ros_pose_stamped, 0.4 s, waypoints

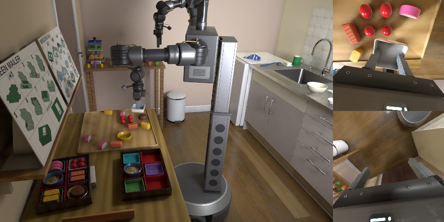R 364 -483 348, 0 0 -100, 0 100 0, 110. L 402 161 86, 0 0 -100, 5 -100 0, 50. Base. Camera 79 1567 753, 9 -90 -43, -99 -11 2
right_pose: {position: {x: 0.3643, y: -0.4829, z: 0.3485}, orientation: {x: 0.000, y: 1.000, z: 0.001, w: 0.000}}
right_gripper: {position: 0.1100}
left_pose: {position: {x: 0.4017, y: 0.1606, z: 0.0857}, orientation: {x: 1.000, y: 0.027, z: 0.001, w: 0.001}}
left_gripper: {position: 0.0497}
base: {forward: 0.0000, left: 0.0000, turn_left: 0.000}

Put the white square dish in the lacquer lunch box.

right_pose: {position: {x: 0.3646, y: -0.4829, z: 0.3481}, orientation: {x: 0.000, y: 1.000, z: 0.000, w: 0.000}}
left_pose: {position: {x: 0.3695, y: 0.2645, z: 0.0891}, orientation: {x: 0.998, y: 0.058, z: 0.000, w: -0.002}}
left_gripper: {position: 0.0529}
